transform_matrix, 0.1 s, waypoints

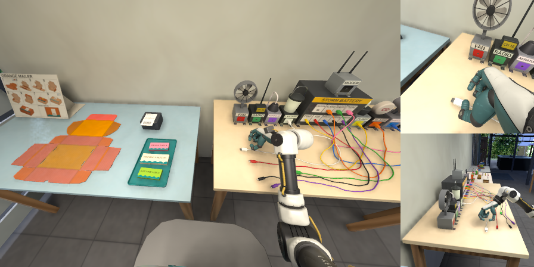R 527 -207 54, -1 47 -88, 100 1 0, 12, tips 17 28 107, 17 66 108, 7 43 74, -10 40 66, -21 39 60. Base. Camera 95 3 582, 67 6 -74, 8 -100 -1
matrix: -0.009 1.000 -0.006 0.527 0.883 0.011 0.469 -0.207 0.469 -0.001 -0.883 0.054; gripper: 0.012; thumb: 0.017 0.028 0.107; index: 0.017 0.066 0.108; middle: 0.007 0.043 0.074; ring: -0.010 0.040 0.066; little: -0.021 0.039 0.060
base: 0.000 0.000 0.000

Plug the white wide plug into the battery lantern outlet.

matrix: 0.003 1.000 0.004 0.525 0.882 -0.005 0.471 -0.198 0.471 0.002 -0.882 0.005; thumb: 0.017 0.027 0.106; index: 0.017 0.066 0.109; middle: 0.007 0.043 0.073; ring: -0.010 0.041 0.066
